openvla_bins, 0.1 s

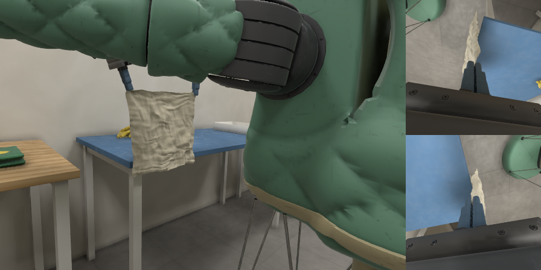R -35 -194 1048, -8 99 7, 70 11 -71, 2. L -267 -173 826, 23 91 35, -69 -11 72, 2. Base. Camera 1040, 4 -99 -14

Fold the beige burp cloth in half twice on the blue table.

119 129 137 127 128 126 0 119 129 137 126 128 126 0 128 128 128
